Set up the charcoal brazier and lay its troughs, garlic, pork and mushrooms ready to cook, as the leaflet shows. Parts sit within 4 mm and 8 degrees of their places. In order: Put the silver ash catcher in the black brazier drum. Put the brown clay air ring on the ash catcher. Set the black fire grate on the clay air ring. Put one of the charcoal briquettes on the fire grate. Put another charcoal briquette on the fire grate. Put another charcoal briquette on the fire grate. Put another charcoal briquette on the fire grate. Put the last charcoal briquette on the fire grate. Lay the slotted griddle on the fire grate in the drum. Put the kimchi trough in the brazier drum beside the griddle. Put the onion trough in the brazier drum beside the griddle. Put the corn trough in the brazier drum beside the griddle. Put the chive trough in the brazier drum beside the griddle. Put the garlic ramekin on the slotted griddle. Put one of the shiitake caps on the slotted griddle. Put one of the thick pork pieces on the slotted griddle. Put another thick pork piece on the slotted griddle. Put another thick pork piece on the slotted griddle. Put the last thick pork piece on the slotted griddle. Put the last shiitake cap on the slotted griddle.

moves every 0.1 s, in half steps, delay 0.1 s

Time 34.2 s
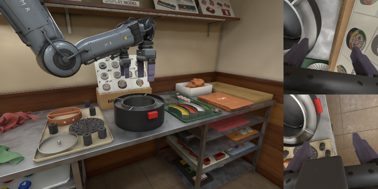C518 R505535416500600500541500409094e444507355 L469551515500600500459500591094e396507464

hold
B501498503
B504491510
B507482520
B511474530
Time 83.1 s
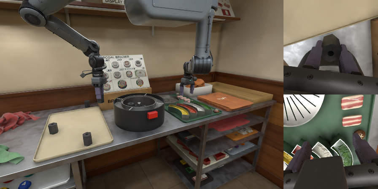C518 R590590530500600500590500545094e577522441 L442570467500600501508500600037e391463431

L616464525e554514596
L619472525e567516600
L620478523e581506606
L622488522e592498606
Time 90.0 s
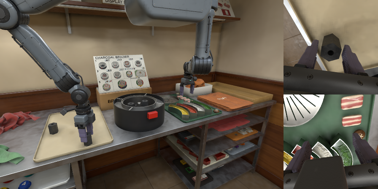C518 R590590530500600500589500545094e577522441 L434604404500600500510500599053e390472387

L500500500500500500460
L500500500500500500460
L500500500500500500460
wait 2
L500500500500500500460
L500500500500500500490
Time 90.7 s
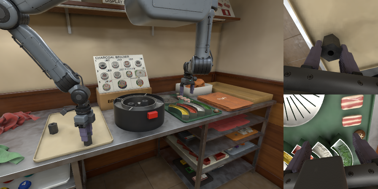C518 R590590530500600500590500545094e577522441 L434604403500600500510500599038e390472387

L500500500500500500490
L500500500500500500490
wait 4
L507464507500506500500
L518426518500514500500
L536412532500520500500
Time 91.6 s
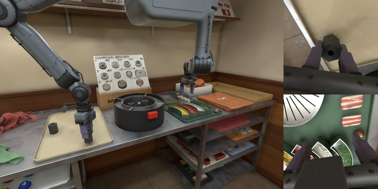C518 R590590530500600500590500545094e577522441 L436596405500600500515500599037e388467384

L554414548500528500500
L570422560500532500500e493502544
L575430569500536500500
L580440573500538500500
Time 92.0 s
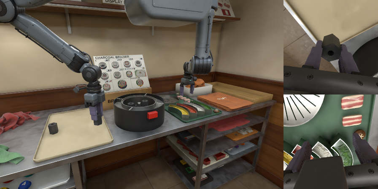C518 R589590530500600500590500545094e577522441 L450579418500600500538500592037e387467392

L582448573499540499500
L584452575499542501500
L584456577499542501500e565550676
L589466580500540500500e583520689
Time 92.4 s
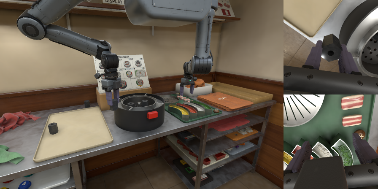C518 R589591530500600500589500545094e577522441 L466569432501600500562499579037e392476414

L589476580499538501500e597482695
L587494577499536501500e605464669
L580514573500532500500e595482611
L564538555500526500500e568512553
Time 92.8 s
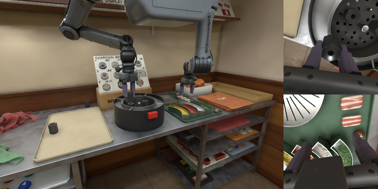C518 R590590530500600500590500545094e577522441 L485566449500600500581500558037e412475454

L544554538500520500500e547528518
L524558521501516499500
L510552510501510499500e510532484
L503536503501506499500e501526482
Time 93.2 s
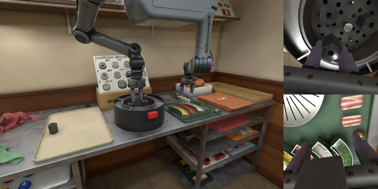C518 R590590530500600500589500545094e577522441 L493579457500600500589500545037e425481460

L500522500
L500512500500502500500
hold
hold
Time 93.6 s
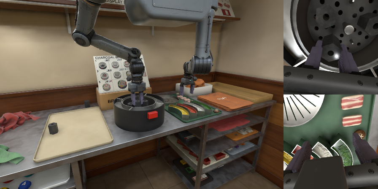C518 R590590530500600500589500545094e577522441 L494582457500600500590500543037e425483459

hold
L497506500
L499516499500498500500
L500522500
L500526500
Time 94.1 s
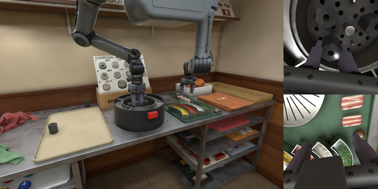C518 R589590530500600500590500545094e577522441 L493584457500600500590500544037e425484458

L500528500
L500524500
L500514500
hold
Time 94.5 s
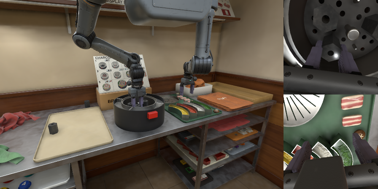C518 R590590530500600500590500545094e577522441 L493589457500600500590500544037e426487457

hold
L500502500500500500510
L500502500500500500506
hold
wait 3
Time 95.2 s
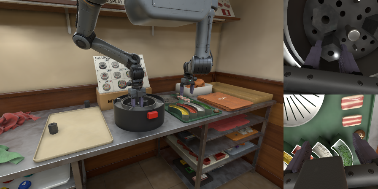C518 R590591530500600500590500545094e577522441 L493590457500600500590500544045e426487456

hold
hold
L500460500
L496424499500500500510
L473424496
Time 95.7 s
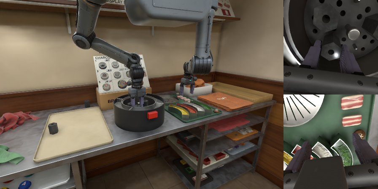C518 R590590530500600500590500545094e577522441 L493584457500600500590500544043e424484458

L445442488500502500500
L414466479500504500500
L388486474499504501500e401450433
L377500471500504500500e399446411
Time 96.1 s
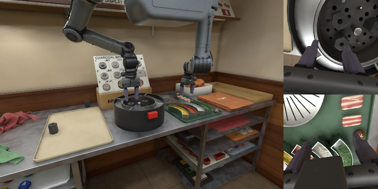C518 R590590530500600500589500545094e577522441 L479573454500600500591500542053e407474449

L377508471500506500500
L378514469500506500500
L378516472500506500500e437468370
L377518471500508500500e453470372
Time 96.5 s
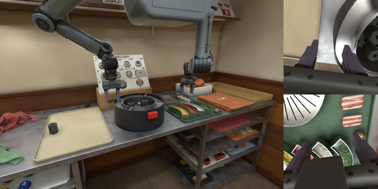C518 R590590530500600500590500545094e577522441 L451575447500600500592500539053e389464424

L378522469500508500500
L380522474500506500500e478472400
L381522472500506500500e488478410
L380524471500506500500
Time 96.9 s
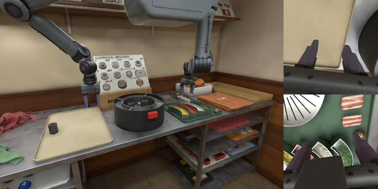C518 R589590530500600500590500545094e577522441 L428579442500600500594500534053e384459406

L380524471500506500500
L382524474500506500500
L385526474501506501500
L397526476501504501500
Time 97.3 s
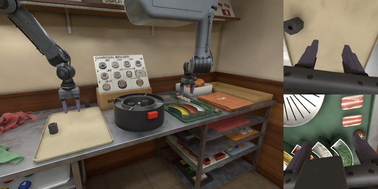C518 R590591530500600500590500545094e577522441 L398586435500600499596500529053e384455392

L412524478500504500500
L431522485
L448520490
L467518493
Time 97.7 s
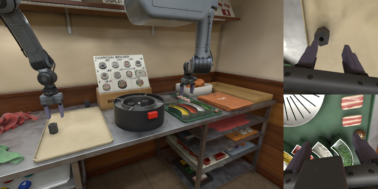C518 R589590530500600500590500545094e577522441 L381590431500600500596500527053e384456392

L482516496
L493510499
hold
L499500499500502500500
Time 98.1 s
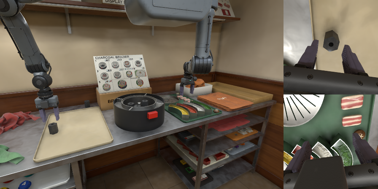C518 R590590530500600500590500545094e577522441 L376594430500600500596500527053e384458394

hold
hold
L504526499
L507552496
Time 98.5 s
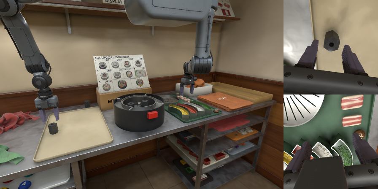C518 R589590530500600500590500545094e577522441 L376594430500600500596500526053e385460395

L507550499
L500534500
L497516500
hold
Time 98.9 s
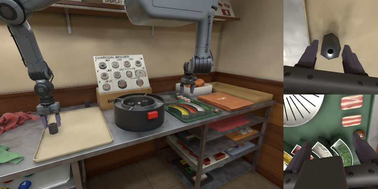C518 R590590530500600500590500545094e577522441 L377604429500600500596500526053e386466399

hold
L500500500500500500460
L500500500500500500460
L500500500500500500460
hold
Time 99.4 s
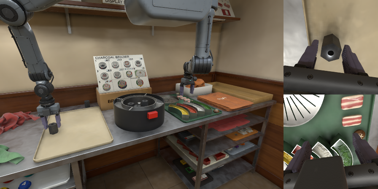C518 R590590530500600500589500545094e577522441 L377604429500600500596500526048e386466399

L500500500500500500460
hold
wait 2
L510470504
L526440511500498500500
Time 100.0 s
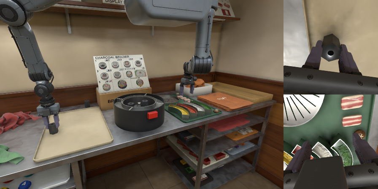C518 R590590530500600500590500545094e577522441 L378602430500600500596500526037e386464398

L550430524
L579436536500498500500
L596444545500496500500
L601450549499496499500
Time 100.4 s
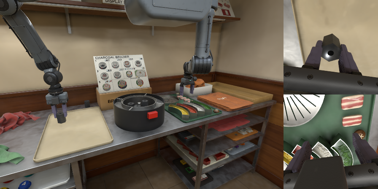C518 R590590530500600500589500545094e577522441 L391589435500600500596500528037e384457393

L601456549499496499500
L603460549500494500500
L605462548500494500500e502510555
L603464549500496500500e505512569
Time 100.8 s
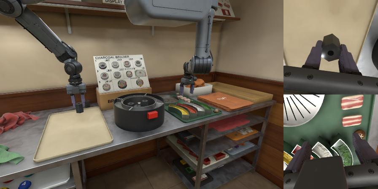C518 R590591530500600500590500545094e577522441 L416578447500600500595500532037e384458401

L603464549500494500500e510518578
L606466549499494499500
L605470550499494499500
L605472550500494500500
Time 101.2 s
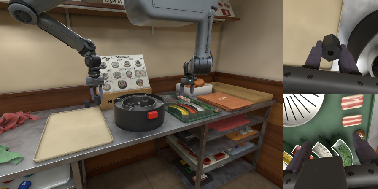C518 R590590530500600500589500545094e577523441 L440570458500600500593500536037e388463420

L606474549500494500500
L608478550e559520611
L609486552500496500500
L609492552500494500500e580520604
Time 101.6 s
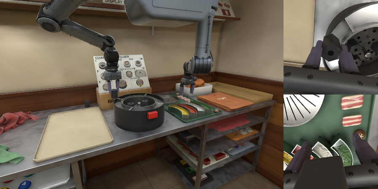C518 R590590530500600500590500545094e577522441 L463565470500600500592500540037e400468444

L608506548e588508601
L596520545500496500500e591510584
L578536538500496500500
L560550525
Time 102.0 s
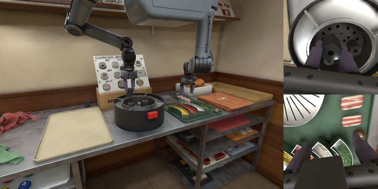C518 R590590530500600500590500545094e577522441 L485570480500600500590500543037e419472462

L535552515501498499500
L517548508
L507536504
L501522501
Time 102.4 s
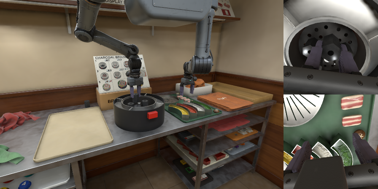C518 R590590530500600500589500545094e577522441 L490580482500600500590500544037e426479463

L500510500
hold
hold
hold
L497508500
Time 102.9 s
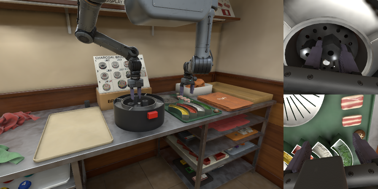C518 R590590530500600500589500545094e577522441 L490582482500600500590500544037e426479463

L497516500499500501500
L500522500
L503526500
L500528500
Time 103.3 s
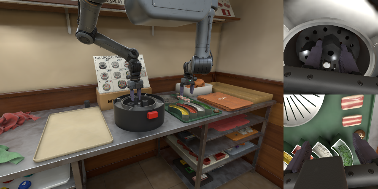C518 R590590530500600500590500545094e577522441 L490585482500600499590501544037e428481462

L499524499
L497514500
L500504500
L500502500
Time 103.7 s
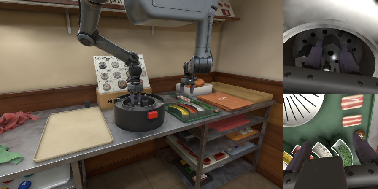C518 R590590530500600500589500545094e577522441 L490590482500600500590500544037e429483461

hold
L500502500500500500510
L500502500500500500506
hold
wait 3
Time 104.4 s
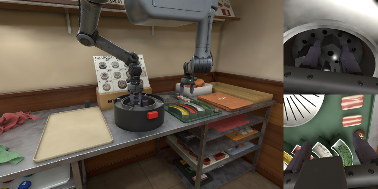C518 R590590530500600500590500545094e577522441 L490590482500600500590500544043e429483461

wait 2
L497464500500498500500
L492428500500494500510
L459424502500488500500
L425438499500482500500e428454476
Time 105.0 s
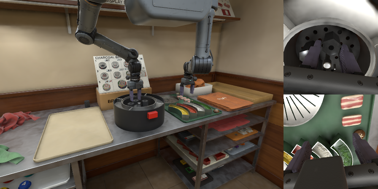C518 R590590530500600500590500545094e577522441 L489582482500600500589500546043e426480462

L395460498500476500500e415454458
L381482498500472500500
L380498496500468500500
L378506498500466500500
